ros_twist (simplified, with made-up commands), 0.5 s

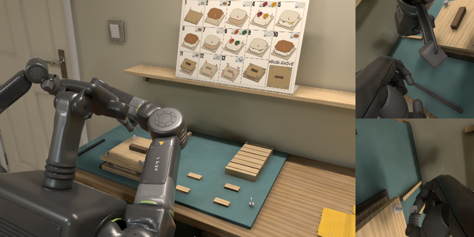R 599 139 96, 22 -48 -85, 91 41 0, 2, tips 17 34 106, 19 58 108, 6 44 67, -10 42 60, -21 40 54. L 495 309 131, 0 0 -100, -82 57 0, 16, tips 17 -25 107, 17 -68 108, 6 -44 74, -10 -40 66, -21 -39 59. Base. Camera -238 -512 578, 80 46 -39, 49 -87 -1

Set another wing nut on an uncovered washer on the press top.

right_twist: {linear: {x: 0.003, y: -0.002, z: 0.001}, angular: {x: 0.00, y: 0.00, z: 0.00}}
right_gripper: {position: 0.000}
right_thumb: {thumb_x: 0.000, thumb_y: 0.000, thumb_z: 0.000}
right_index: {index_x: 0.000, index_y: 0.000, index_z: 0.000}
right_middle: {middle_x: 0.000, middle_y: 0.000, middle_z: 0.000}
right_ring: {ring_x: 0.000, ring_y: 0.000, ring_z: 0.000}
right_little: {little_x: 0.000, little_y: 0.000, little_z: 0.000}
left_twist: {linear: {x: 0.000, y: 0.000, z: 0.000}, angular: {x: 0.00, y: 0.00, z: 0.00}}
left_gripper: {position: 0.016}
left_thumb: {thumb_x: 0.000, thumb_y: 0.000, thumb_z: 0.000}
left_index: {index_x: 0.000, index_y: 0.000, index_z: 0.000}
left_middle: {middle_x: 0.000, middle_y: 0.000, middle_z: 0.000}
left_ring: {ring_x: 0.000, ring_y: 0.000, ring_z: 0.000}
left_little: {little_x: 0.000, little_y: 0.000, little_z: 0.000}
cmd_vel: {linear: {x: 0.000, y: 0.000}, angular: {z: 0.000}}
